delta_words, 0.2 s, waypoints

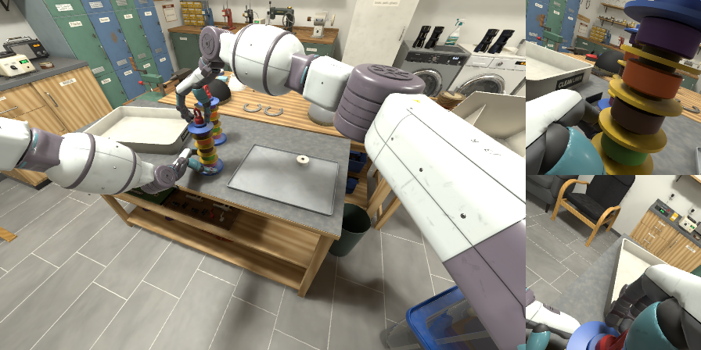R -237 349 658, 1 100 1, -97 1 26, 47, tips 21 25 153, 34 92 155, 9 93 154. L -238 567 652, 66 62 43, 44 14 -89, 87, tips 32 -5 153, 30 -110 155, 10 -114 154. Base. Head -2 45. Camera 601, 0 70 71, 100 0 0

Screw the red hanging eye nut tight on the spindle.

R down 3 away 3 tipaway 0 close 10t500505500i500494500m500495500 L down 16 near 1 tipnear 1 close 2t490500500i500500500m496504501 B500500500
